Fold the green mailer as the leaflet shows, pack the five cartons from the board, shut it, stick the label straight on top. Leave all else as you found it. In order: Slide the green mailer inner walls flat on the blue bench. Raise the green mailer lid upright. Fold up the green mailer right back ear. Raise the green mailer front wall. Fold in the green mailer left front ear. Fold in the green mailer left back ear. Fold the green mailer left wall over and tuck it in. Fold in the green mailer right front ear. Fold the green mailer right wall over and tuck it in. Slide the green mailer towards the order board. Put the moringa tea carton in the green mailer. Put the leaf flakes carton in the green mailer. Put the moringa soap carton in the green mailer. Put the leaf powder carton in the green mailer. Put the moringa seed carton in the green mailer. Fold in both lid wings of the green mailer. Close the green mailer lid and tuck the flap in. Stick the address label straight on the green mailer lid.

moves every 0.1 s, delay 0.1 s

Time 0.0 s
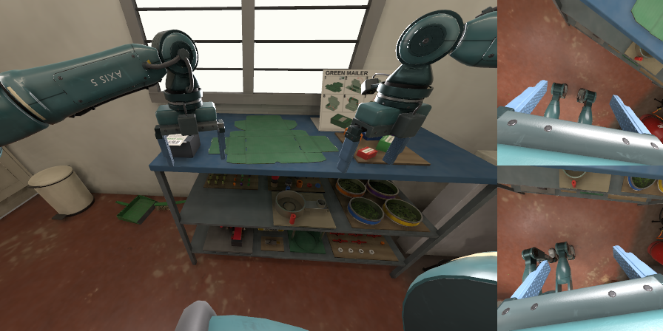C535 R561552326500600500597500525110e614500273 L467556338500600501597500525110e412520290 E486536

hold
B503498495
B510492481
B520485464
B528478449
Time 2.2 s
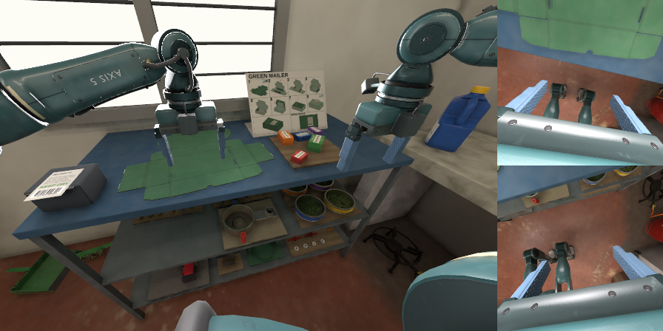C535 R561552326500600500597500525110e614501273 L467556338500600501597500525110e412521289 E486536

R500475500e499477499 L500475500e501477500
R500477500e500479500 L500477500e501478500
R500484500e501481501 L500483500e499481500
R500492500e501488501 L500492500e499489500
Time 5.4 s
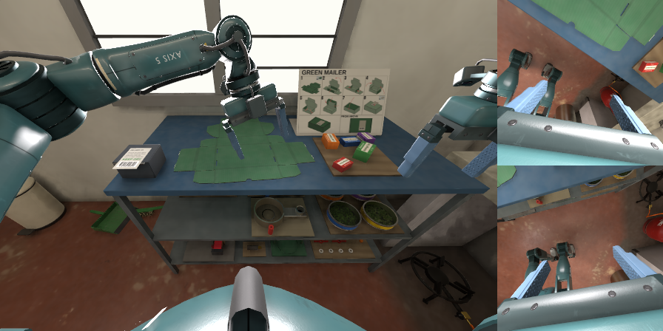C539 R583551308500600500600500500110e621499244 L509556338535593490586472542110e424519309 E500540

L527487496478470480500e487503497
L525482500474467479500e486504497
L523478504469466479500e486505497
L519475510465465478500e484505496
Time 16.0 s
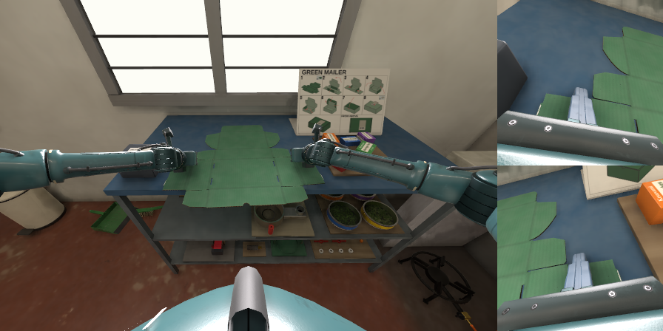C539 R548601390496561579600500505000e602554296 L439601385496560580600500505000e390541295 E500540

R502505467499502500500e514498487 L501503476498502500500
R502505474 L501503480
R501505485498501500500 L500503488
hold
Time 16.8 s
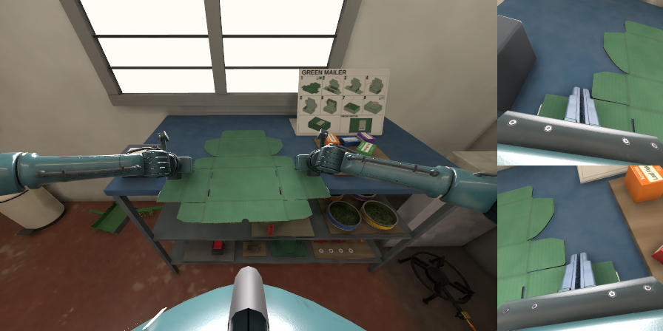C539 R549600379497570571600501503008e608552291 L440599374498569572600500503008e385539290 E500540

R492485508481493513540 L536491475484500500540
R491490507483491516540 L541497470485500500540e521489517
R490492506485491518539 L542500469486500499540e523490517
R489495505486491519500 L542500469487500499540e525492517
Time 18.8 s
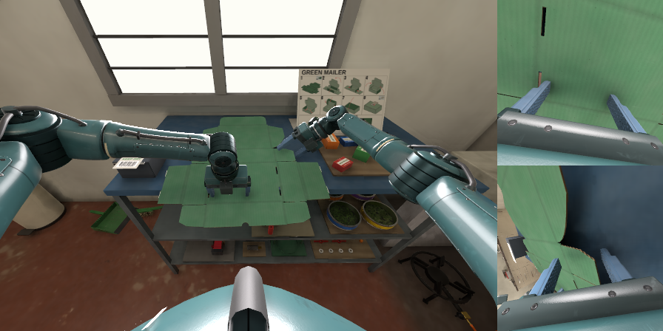C539 R532596387429570508571570512070e580553308 L483603344499597526600500503100e414533309 E500540

L499497529496500500500
L499506524497500500500
L499512512
L500511503
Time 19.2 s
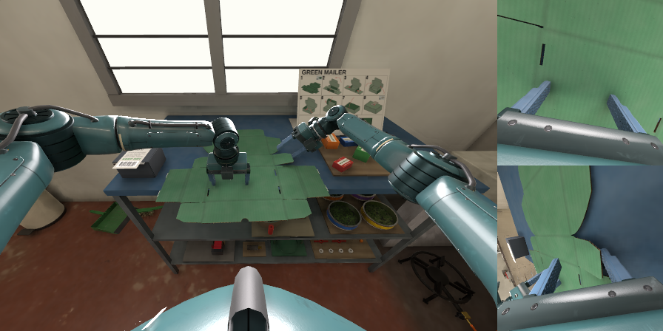C539 R532596387430571508571569512070e579553308 L483603354499598521600500502099e417534310 E500540

hold
hold
R492501502500500494460
R487500503500501487460
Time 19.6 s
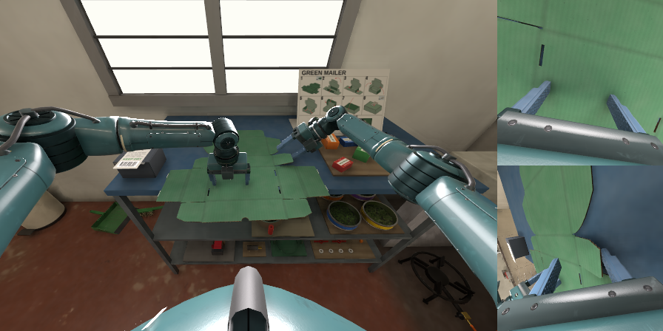C539 R532596387430571508572569512070e579554308 L483603354500598521600500502099e417535310 E500540

R488496503500502483460
R492493502500502481500
R494492501500502479500e487476507
R494492501499503478500
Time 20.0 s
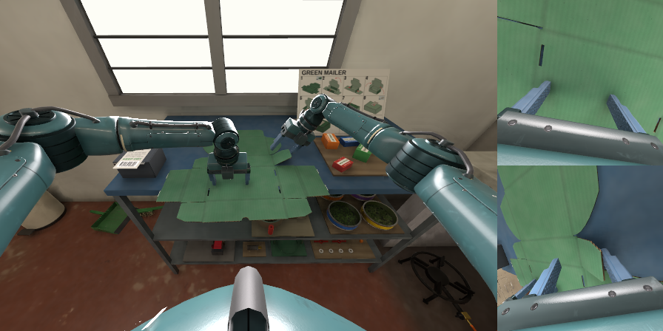C539 R527594387452587510588547510070e576548310 L483603354500598521600500503099e417534310 E500540

R492491501499503476460
R491492501499503476460
R491493501500503478460
R493495502500502482461
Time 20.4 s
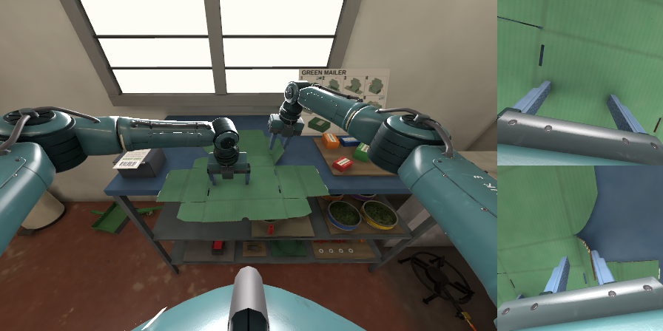C539 R523591387486599510599514505034e564538313 L483603354500598521600500503099e417534310 E500540

R495497502500501489500
R498500501
hold
hold
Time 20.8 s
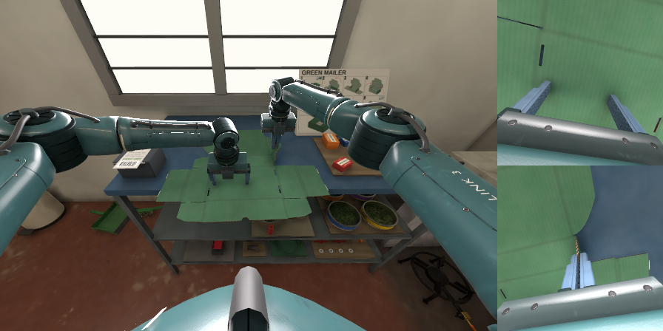C539 R522590387499599510600500504003e554536314 L483603354500598521600500503099e417534310 E500540

hold
R501497491
R502494480500500499505
R502494472
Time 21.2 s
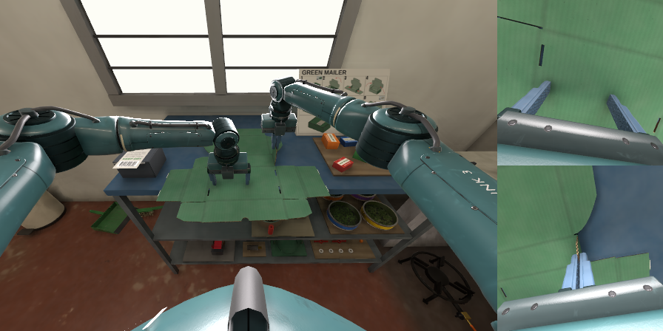C539 R522589385500599512600500503002e558535313 L484603354500598521600500502099e418534310 E500540

R500498469497499500505e530491495
R499504469e527495494
R499509469e522501496
R499516470e519505496
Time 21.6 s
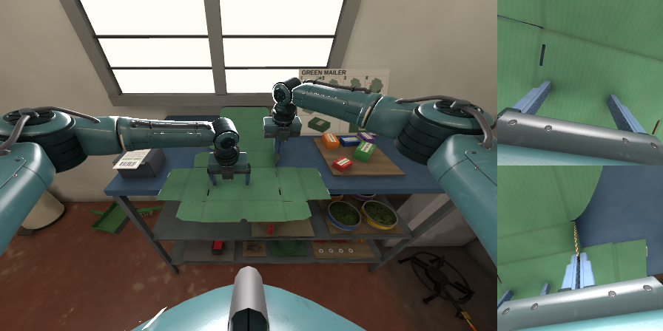C539 R523587373500599514600500503003e572532311 L483603354500598521600500501100e417535310 E500540

R499520473497499500500
R499523478502499500500
R500524484508499500500
R500524488513498500500
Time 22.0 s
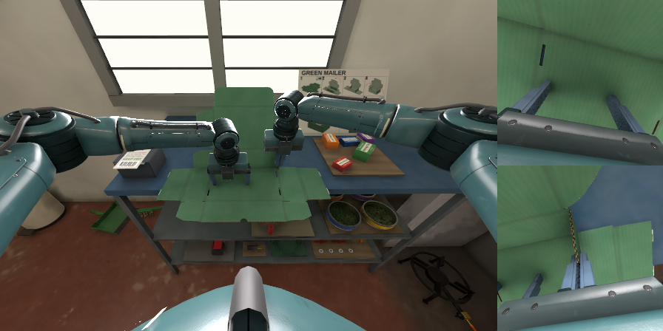C539 R523592364500598518600500503003e581533309 L483603354500598521600500501100e417535311 E500540

R500523492516498500500
R500522494517499500500
R499521496515499500500
R499519498506499500500
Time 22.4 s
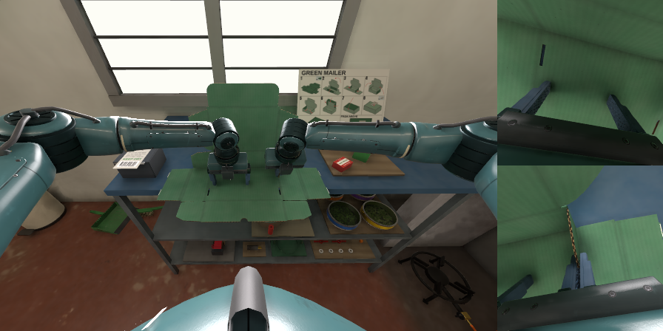C539 R523598360499590544600500503003e590536306 L483603355500598521600500502099e417535311 E500540

R499516500496499500500e497503502 Le500503500
R499516501491499499500
R499518501490499499500
R500517501
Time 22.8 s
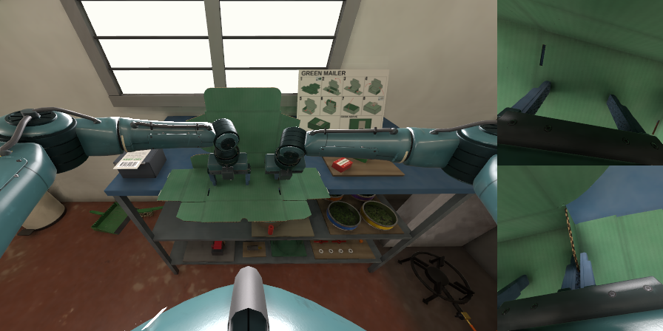C539 R523602360499591542600500503003e591537306 L483603355500598522600500502099e418535311 E500540

hold
hold
R500511501498499499490 L500494488503500501500
L503479473507501501500
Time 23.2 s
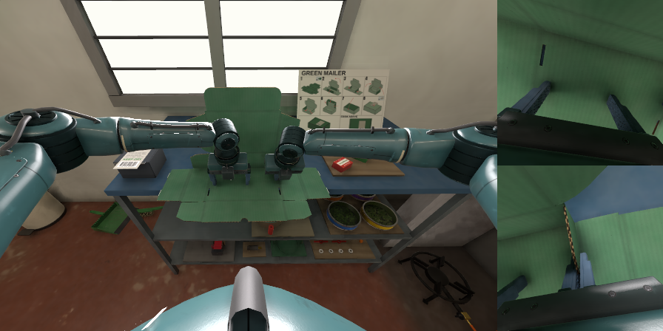C539 R523603360498592539600501503003e590538306 L483603354499597522600500503100e418535311 E500540

L507476459512501500500e490479494
L508487450514500500500e496484496
L507499446516500501500e504490500
L505507446518500501500
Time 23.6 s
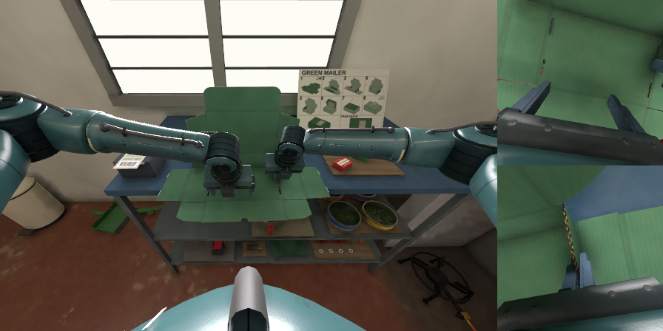C539 R523603360498592539600501503002e590538306 L486595334499592540600500502100e414527308 E500540

L503515448520500501500
L501523458518500501500
L500534488511500500500e527524508
L500539516e507520503
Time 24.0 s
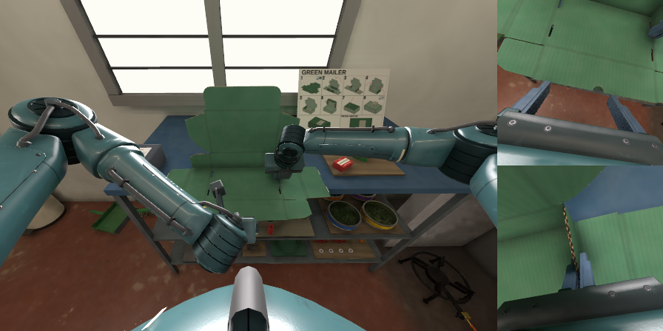C539 R523602360498592539600501503002e590538306 L487603314499577564600501501100e425531312 E500540

L499516519
L500486510
L500473509
L500472513
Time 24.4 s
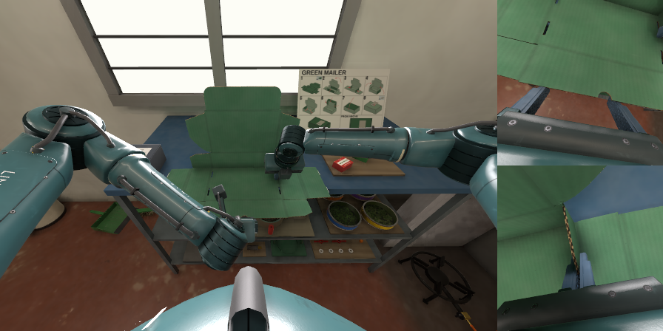C539 R523603360498592539600501503002e590538306 L487606320498576565600500502100e426534312 E500540

L501474517
L501475520e490480495
L501479522e491482495
L501482522e493486495
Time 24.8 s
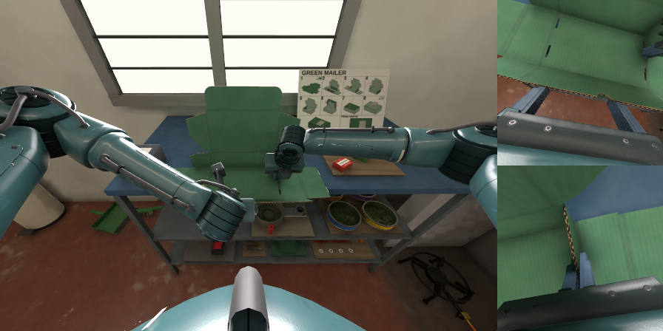C539 R523603360498592539600501503002e590538305 L487596326498576564600501502100e421527310 E500540

L500487524
L500492526
L499498525501499499500
L499502523
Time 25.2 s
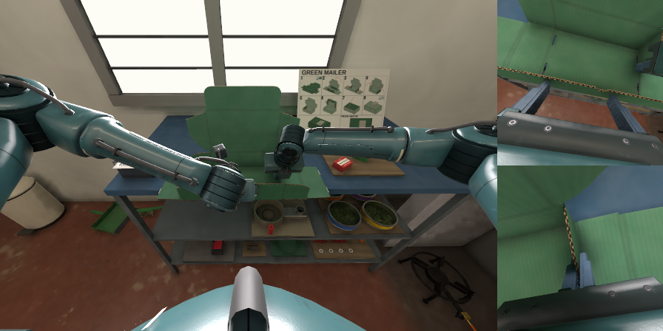C539 R523603360498592539600501503002e590538306 L487591335499576564600501501100e418523309 E500540

L499506521
L499507517
L499506512
L499503505
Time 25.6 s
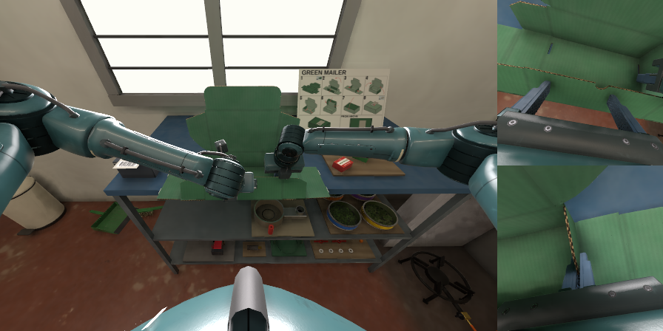C539 R523603360498592539600501503002e590538306 L487593342499576565600500501100e417525309 E500540

L499497493e501493499
L499492480
L500496472
L500503470498499500500
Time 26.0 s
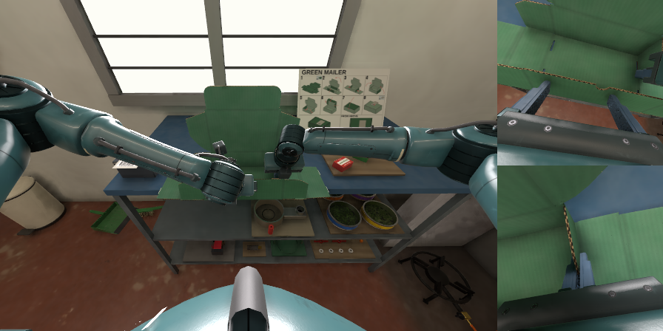C539 R523602360498592539600501503002e590538306 L487591336499576565600500501100e417523309 E500540

L498507474490500500500
L494508478483501499500
L486507483483503494500
L480505487487506489500e449505478
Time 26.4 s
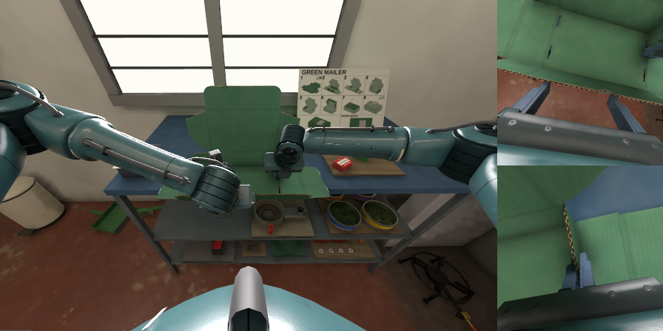C539 R523602360498592539600501503002e590538306 L485593325501585552600498500100e415524308 E500540

L477502494493508485500
L475500498499509482500
L475499499501510481500
L474499499502510481500
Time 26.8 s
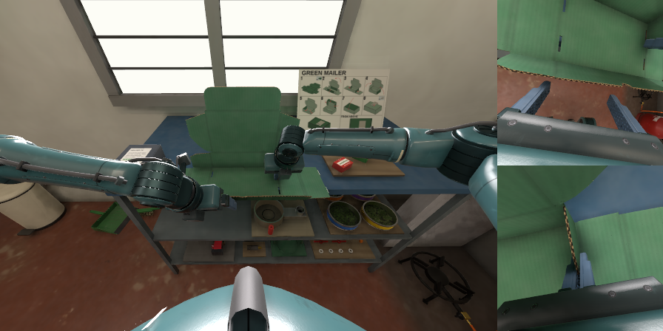C539 R523603360498592539600501503002e590538306 L474594322528586543596474488100e390529294 E500540

L475499500502509481500
L476499500502509482500
L485499501502505488500
L495499502
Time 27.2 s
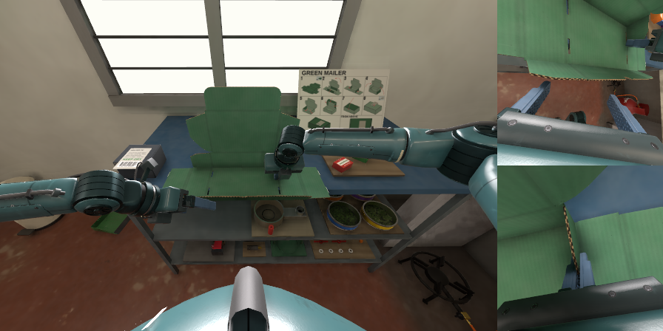C539 R523603360498592539600501503002e590538306 L464594322555573540583451475100e370536268 E500540

hold
hold
hold
hold
L501501511506501500500
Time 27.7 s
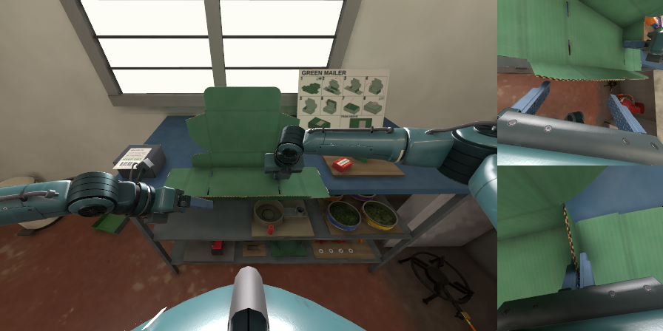C539 R523603360498592539600501503002e590538306 L463594322557572540582450474100e368537265 E500540

L501500520511501501500
L501495525506500501500
L502488528498500500500e508487517
L508485529491500500500
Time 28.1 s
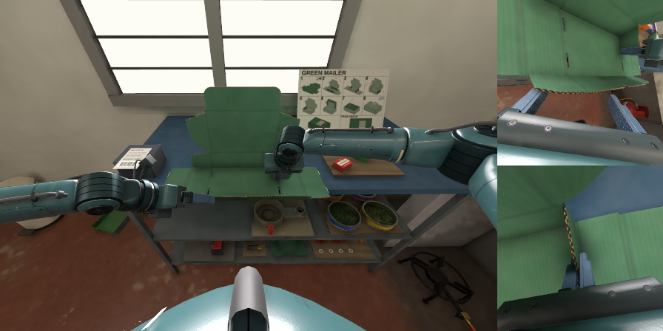C539 R523603360498592539600501503002e590538306 L464593329556568546583453469100e370537267 E500540

L515486529487500500500
L523488525485500499500
L528491519483500499500
L530495512483500500500
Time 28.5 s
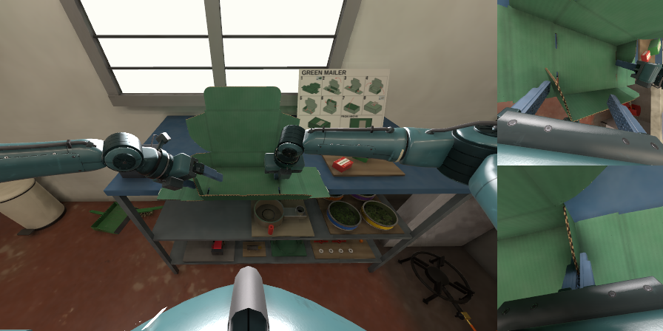C539 R523603360498592539600501503002e590538306 L470586340557575534582448478100e378530281 E500540

L528499505484500500500
L525502500485500499500e522497521
L521504497487500499500
L513504497492500500500
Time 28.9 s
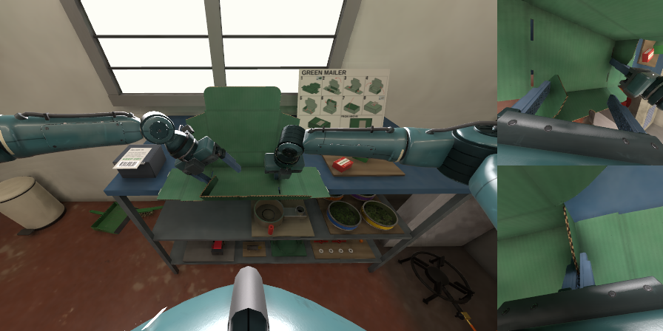C539 R523603360498592539600501503002e590538306 L482585343557581514582443492100e390528294 E500540

L503503499499500500500
L487499503507500500500
L473496506513500500500
L466499501516500500500
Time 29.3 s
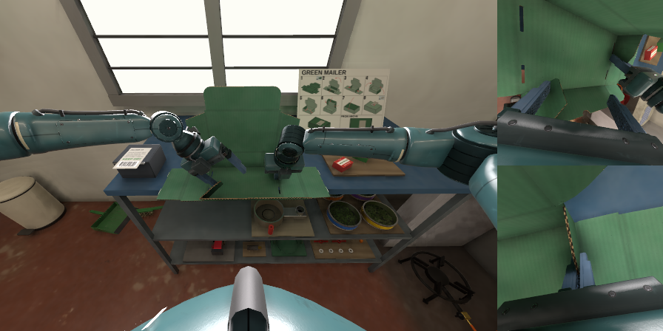C539 R523603360498592539600501503002e589538306 L483586343557581512582443493100e390528294 E500540

L465503495516500500500
L462499498510501498500e471508465
L461494508504502495500e478509471
L467495524502502495500
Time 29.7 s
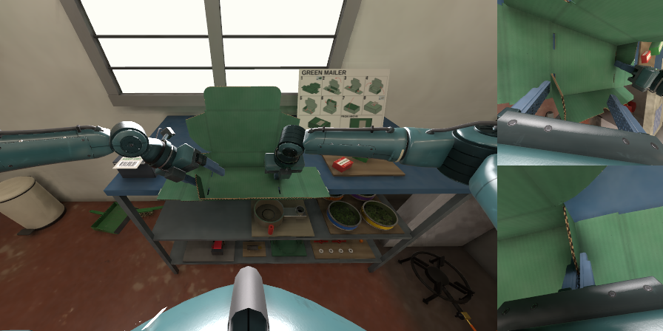C539 R523603360498592539600501503002e590538306 L467585342558576529581445480100e377530281 E500540

L476498537503501497500
L484500543504501498500
L486501545504501499500
L490503546e518505524
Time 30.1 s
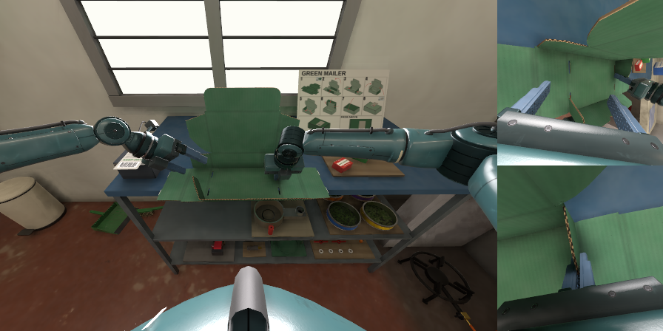C539 R523604360498592539600501503002e590538306 L456584356563571531577442476100e376535280 E500540

L497505545501499500500e522503527
L510506538501499500500
L521507525
L518506502
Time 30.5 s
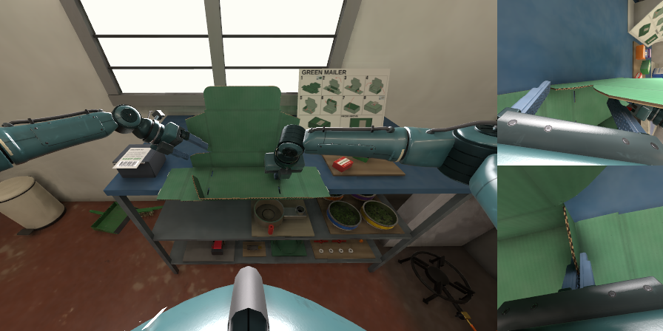C539 R523603360498592539600501503002e590538305 L455584374564570532577441474100e385537291 E500540

L511503482
L509501474
L513501475
L518501477e495491494
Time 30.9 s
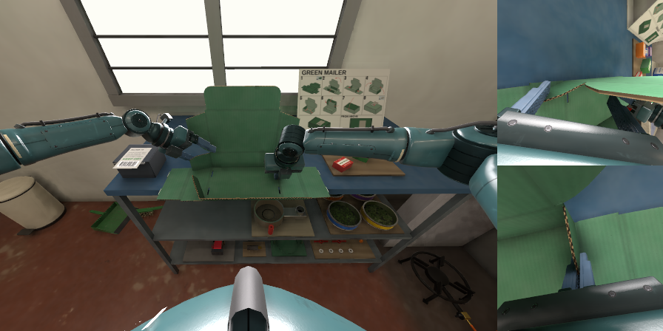C539 R523603360498592539600501503002e590538306 L461586370563570533577442474100e385536290 E500540

L522501480
L525501485
L528501490
L529501497
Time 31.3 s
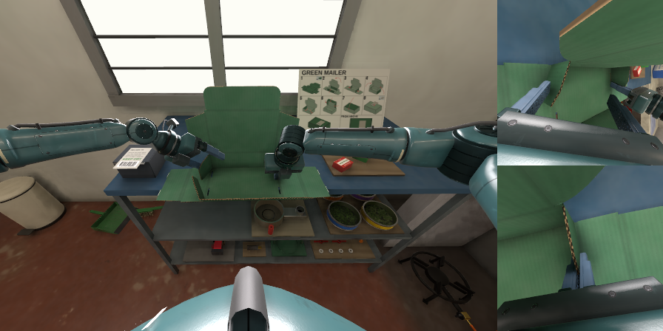C539 R523603360498592539600501503002e590538306 L470586361563570533577442474100e384533289 E500540

L529501503
L528500510e520495517
L525500516e523496518
L520500521
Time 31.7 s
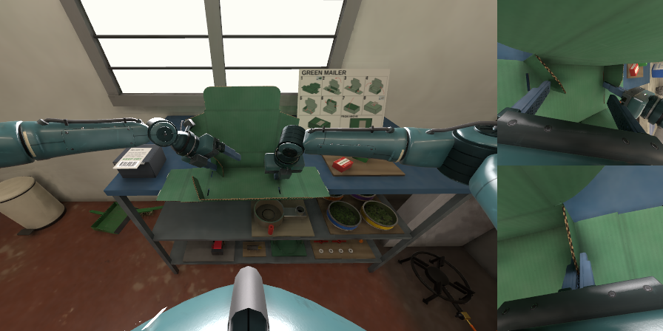C539 R523603360498592539600501503002e590538306 L482586361563570532577442475100e392531296 E500540

L515501523
L508501516
L501498505
L485485486
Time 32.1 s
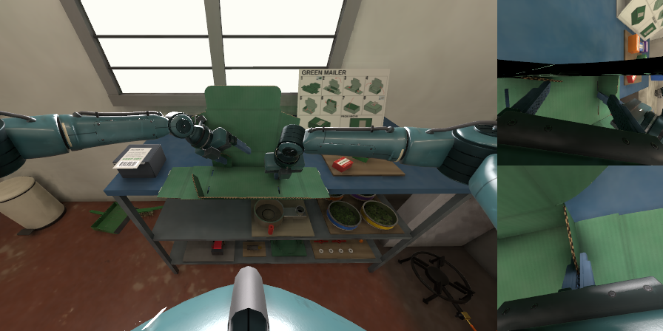C539 R523603360498592539600501502002e590538306 L489586369563570532577442475100e400532302 E500540

L469472469500499499500
L459469466495495498500e459481462
L456476471489489497500
L459489476483483495500
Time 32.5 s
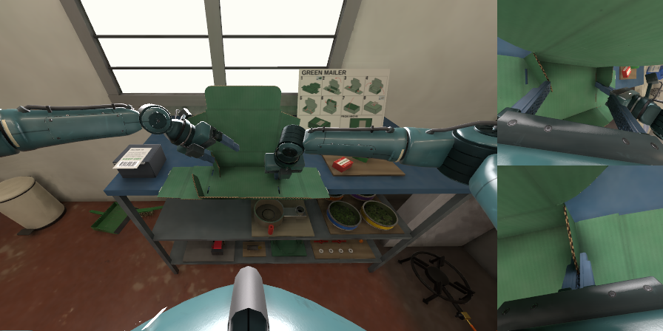C539 R523603360498592539600501503002e590538306 L478576359563570533577440479100e387526291 E500540

L464501479479479494500
L468506481477477494500
L468508482476476494500
L469509483476476494500
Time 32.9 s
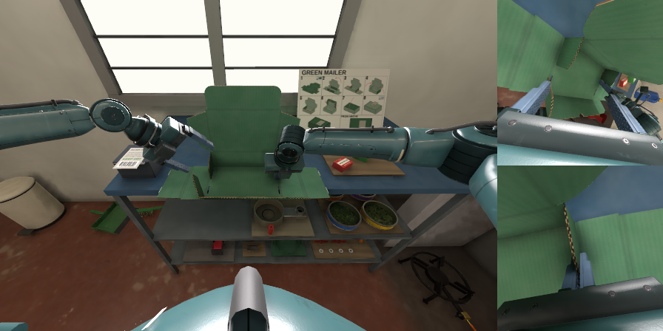C539 R523603360498592539600501503002e590538306 L461574349560574531572434520100e377525278 E500540

L469508483477476494500
L469508482477476494500e489502478
L470509482477476494500
L472513481478477493500
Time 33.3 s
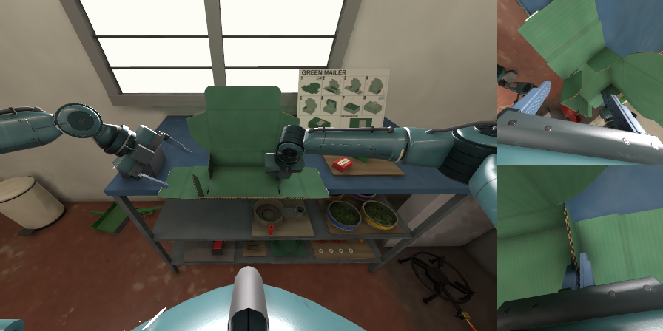C539 R523603360498592539600501503002e590538306 L447577341557578525549443566100e371526268 E500540

L472519478479476492500
L474529473480475492500
L477539468480475491500
L479544465481475490500
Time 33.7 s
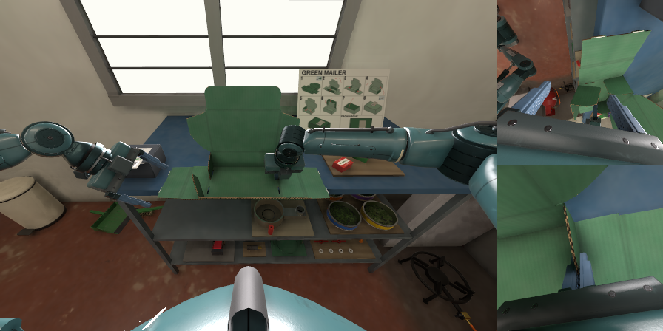C539 R523603360498592539600501503002e590538306 L435585331557579521513465593100e365533255 E500540

L481543467483477490500
L489527480490486494500
L496509494
L500501500499499500500
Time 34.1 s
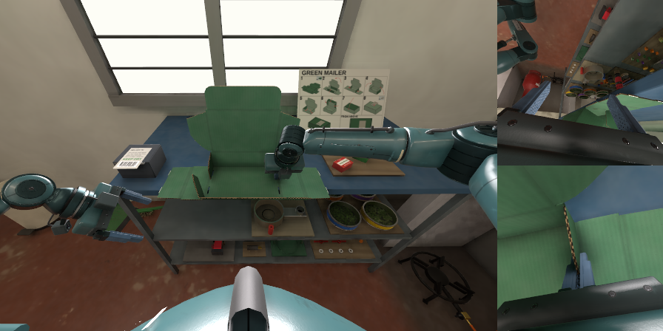C539 R523603360498592539600501503002e590538306 L427602318561576522480488597100e363541240 E500540

hold
hold
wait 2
L499501502
hold
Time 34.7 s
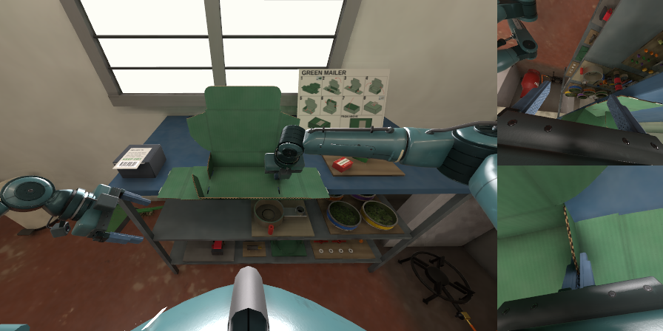C539 R523603360498592539600501503002e590538306 L427602318561576522479489597100e363541240 E500540

hold
hold
L499516508500501501500
L498531516
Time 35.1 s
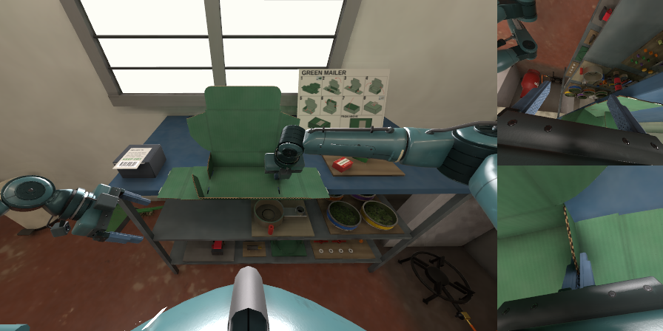C539 R523603360498592539600501503002e590538306 L427603318561576522479489597100e363541240 E500540

Re499504502 L500532524500501500500e505499536
Re499504502 L504521528e507501536
L510497520
L515475509
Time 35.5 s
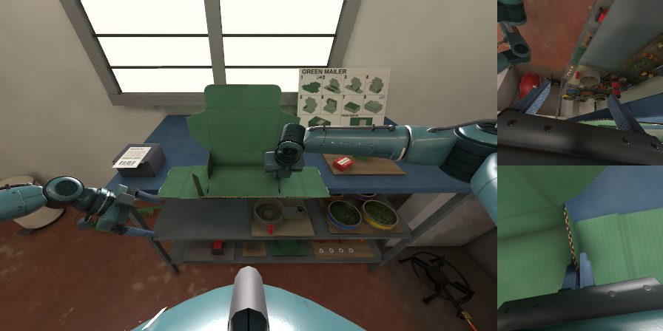C539 R523602360498592539600501503002e590537305 L428612328562576521480489597100e365539254 E500540

L515464503501500503500
L516461502502500505500
L519464503504499508500
L522466504507499512500
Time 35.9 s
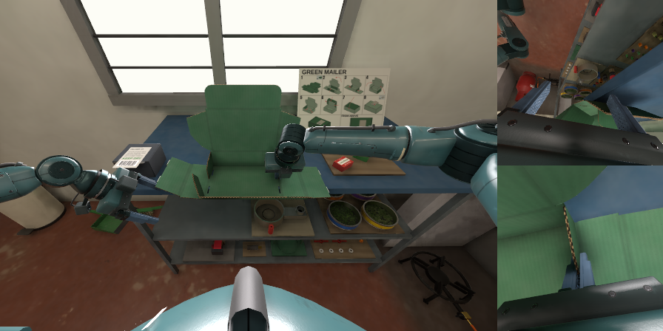C539 R523602360498592539600501503002e590537306 L434597330557579524479485597100e365536254 E500540

L524469506510500515500
L525474507513501516500
L529481509515503514500
L535489509515505511500
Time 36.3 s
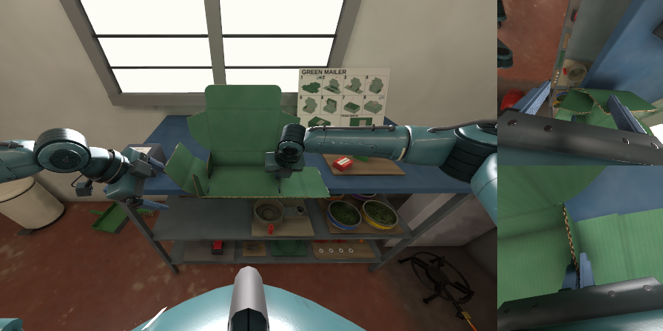C539 R523602360499592539600500503002e590537306 L444584332538584539484465592100e367531259 E500540

L540500509515506508500
L538506508514505505500
L524505504508503502500
L509502501503502500500
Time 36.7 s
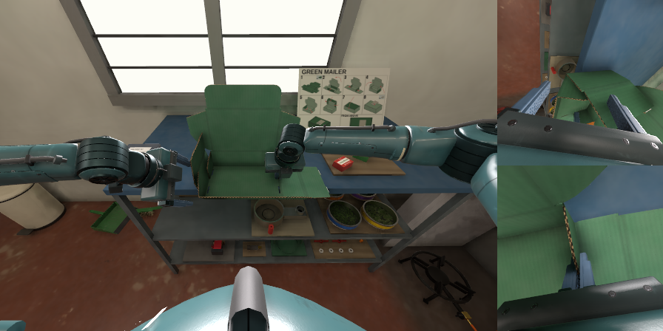C539 R523602360498592539600500503002e590537305 L459584335533578554494445583100e374526274 E500540

hold
hold
hold
L509502505e504508510
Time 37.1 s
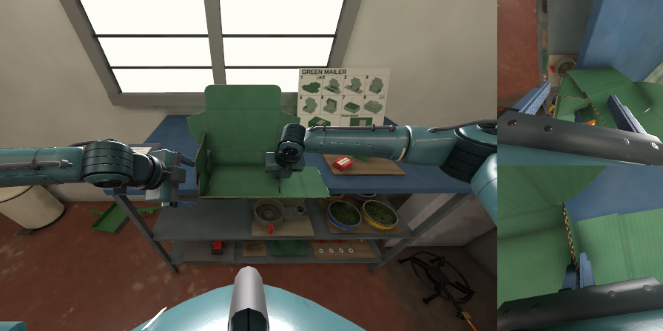C539 R523602360498592539600501503002e590537305 L460584335533577554495444583100e375526275 E500540

L517502510e510518520
L515502517499499501500e513513522
L508501522499499502500e513502518
L505499525500499503500e513495516
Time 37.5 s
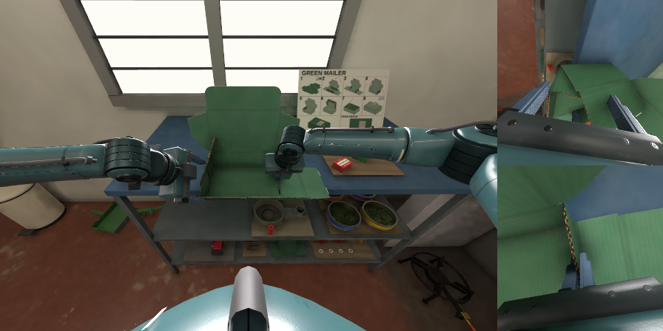C539 R523603360498592539600500503002e590537306 L465585340532578554494444583100e378532282 E500540

L505499525499498505500
L514502518496499507500
L523505509493501509500
L523508506488505508500
